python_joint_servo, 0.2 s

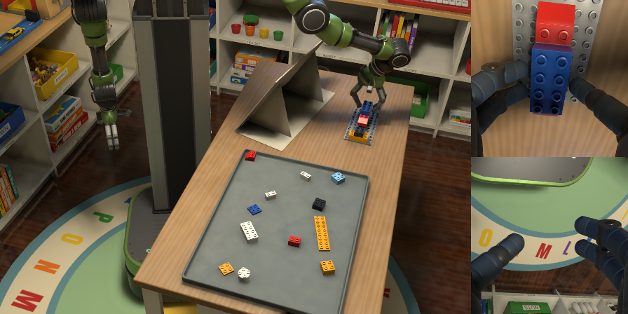R joints -11 -29 30 0 -18 0, -78 -252 627, 38 8 -92, 90 19 39, 45, tips 0 -32 145, 12 30 147, -12 30 147. L joints 95 28 42 -17 -104 -27, 14 677 853, 2 3 -100, -39 -92 -3, 36, tips 0 26 144, 12 -27 146, -12 -27 146. Torso joints 803. Base. Camera 1592 122 1989, -76 4 -65, 5 100 1
right.servo_j([-0.199, -0.506, 0.520, -0.004, -0.316, 0.000])
right.gripper.move(0.045)
right.move_thumb(0.000, -0.032, 0.145)
right.move_index(0.012, 0.030, 0.147)
right.move_middle(-0.012, 0.030, 0.147)
left.servo_j([1.652, 0.481, 0.734, -0.297, -1.810, -0.464])
left.gripper.move(0.036)
left.move_thumb(0.000, 0.026, 0.144)
left.move_index(0.012, -0.027, 0.146)
left.move_middle(-0.012, -0.027, 0.146)
torso.move(0.803)
base.move(0.000, 0.000, 0.000)

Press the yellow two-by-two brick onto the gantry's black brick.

right.servo_j([-0.201, -0.504, 0.515, -0.001, -0.313, -0.002])
right.move_index(0.012, 0.031, 0.147)
right.move_middle(-0.012, 0.031, 0.147)
left.servo_j([1.643, 0.390, 0.961, -0.289, -1.917, -0.483])
left.gripper.move(0.044)
left.move_thumb(0.000, 0.031, 0.145)
left.move_index(0.012, -0.030, 0.147)
left.move_middle(-0.012, -0.030, 0.147)
